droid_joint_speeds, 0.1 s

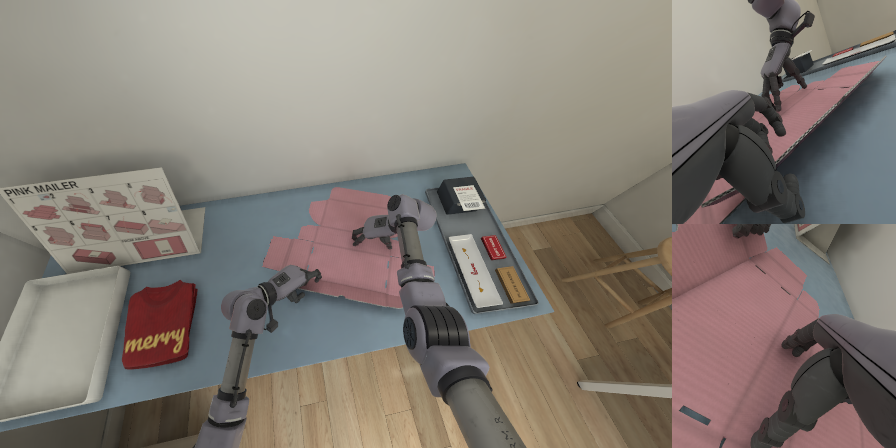R joints 45 -11 40 28 -79 -83, 604 -64 20, 1 -3 -100, 6 100 -3, 96, tips 15 -12 123, 26 106 124, 5 106 125, -11 40 66, -27 38 60. L joints -11 -2 112 45 -61 -40, 428 116 30, 17 -40 -90, -77 51 -37, 30, tips 15 -15 108, 24 -77 110, 5 -43 74, -11 -40 66, -27 -38 59. Torso joints 578. Base. Camera 226 9 794, 49 7 -87, 14 -99 0

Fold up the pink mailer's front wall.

[-0.09, -0.02, 0.02, -0.01, 0.06, -0.03, 0.00, 0.000, 0.000, 0.000, 0.000, 0.000, 0.000, 0.000, 0.000, 0.000, 0.000, 0.000, 0.000, 0.000, 0.000, 0.000, 0.10, 0.08, -0.07, 0.08, -0.07, -0.02, 0.69, 0.000, 0.000, 0.000, 0.000, 0.000, 0.000, 0.000, 0.000, 0.000, 0.000, 0.000, 0.000, 0.000, 0.000, 0.000, 0.000, 0.000, 0.000, 0.00]
